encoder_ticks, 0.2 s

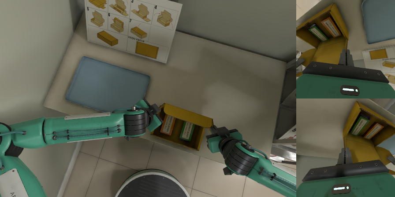R joints 77 34 -87 116 54 -74 53, 579 -51 982, 45 22 -87, -51 86 -4, 2. L joints 89 54 -100 119 63 -57 38, 585 184 980, 43 -25 -87, 56 83 4, 2. Torso joints 676. Base. Camera 443 180 1798, 21 6 -98, 30 -95 1
2926,2441,1064,3363,2661,1206,2646,2,3056,2659,907,3399,2770,1401,2485,2,676,0,0,2048

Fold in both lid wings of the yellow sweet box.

2902,2379,1068,3368,2570,1083,2892,0,3026,2616,925,3438,2638,1292,2791,0,677,0,0,2048
